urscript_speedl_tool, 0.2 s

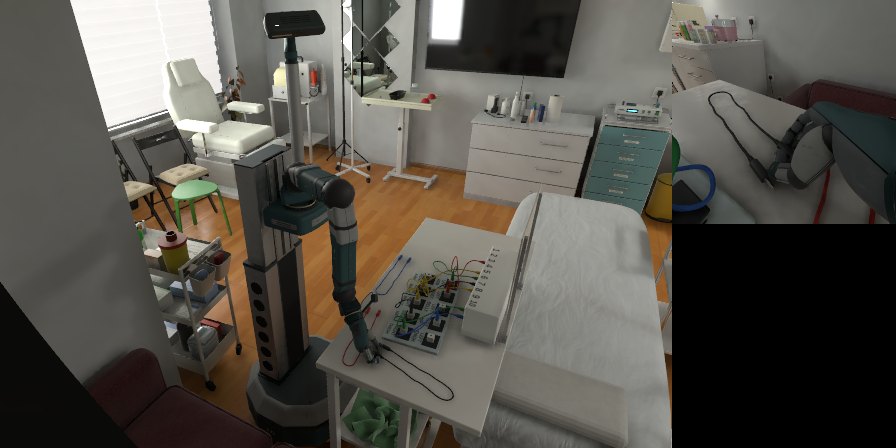R 115 1067 1002, 62 77 -16, -25 0 -97, 4, tips 18 33 107, 18 60 108, 7 44 74. Base. Camera 1915, -1 49 87, 100 3 0

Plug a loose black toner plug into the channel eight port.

speedl(in_tool([-0.002, -0.002, 0.002, 0.00, 0.00, 0.00]), a=5)
rq_move(246)
set_thumb([0.002, 0.006, -0.007])
set_index([0.006, -0.007, -0.008])
set_middle([0.000, 0.004, -0.011])
set_base([0.000, 0.000, 0.00])
